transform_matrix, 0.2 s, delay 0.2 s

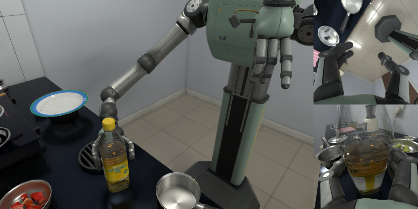R 710 -74 124, 48 86 -17, 87 -49 1, 91, tips 0 -56 145, 23 53 147, 0 53 147, -23 53 147. L 434 215 435, 0 0 -100, -82 -57 0, 62, tips 0 41 145, 23 -39 147, 0 -39 147, -23 -102 129. Camera 954 376 625, -60 -61 -51, -71 70 -1
right matrix: 0.076 0.874 0.480 0.710 0.157 -0.486 0.860 -0.074 0.985 0.010 -0.174 0.124; gripper: 0.091; thumb: 0.000 -0.056 0.145; index: 0.023 0.053 0.147; middle: 0.000 0.053 0.147; ring: -0.023 0.053 0.147
left matrix: 0.567 -0.823 -0.003 0.434 -0.823 -0.567 0.001 0.215 -0.002 0.002 -1.000 0.435; gripper: 0.062; thumb: 0.000 0.041 0.145; index: 0.023 -0.039 0.147; middle: 0.000 -0.039 0.147; ring: -0.023 -0.102 0.129

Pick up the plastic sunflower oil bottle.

right matrix: 0.077 0.874 0.480 0.710 0.157 -0.486 0.860 -0.074 0.985 0.010 -0.174 0.124; gripper: 0.077; thumb: 0.000 -0.051 0.145; index: 0.023 0.044 0.147; middle: 0.000 0.044 0.147; ring: -0.023 0.044 0.147
left matrix: 0.567 -0.823 -0.003 0.434 -0.823 -0.567 0.001 0.215 -0.003 0.002 -1.000 0.435; ring: -0.023 -0.103 0.129
